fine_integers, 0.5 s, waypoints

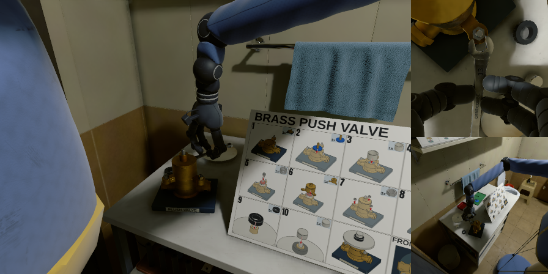R 744 4 884, 8 9 -99, 51 85 12, 6, tips 0 -16 159, 15 13 161, -15 12 160. Camera 69 -281 1276, 84 36 -42, 37 -93 -4
74414,431,88421,8180,29682,1664,636,0,-1607,15873,1517,1322,16095,-1517,1236,16042

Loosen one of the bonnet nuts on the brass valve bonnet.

75483,150,89946,6758,30102,1726,0,0,-1186,15644,1517,855,15848,-1517,861,15859
